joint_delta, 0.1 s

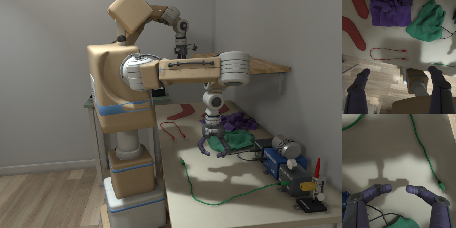R joints 98 43 -116 128 -71 -9 39, 290 -280 77, 0 0 -100, -69 72 -1, 26, tips 0 -22 130, 0 21 130. L joints 144 16 -115 105 -68 47 -93, 344 159 344, 0 0 -100, 0 -100 0, 126, tips 0 75 146, 0 -74 147. Torso joints 523. Base. Camera -180 -1146 581, 31 90 -31, 94 -34 -5

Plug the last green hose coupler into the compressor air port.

R488375507562498477542501t500500500i500501500 L500501500501500499501500 B500500500
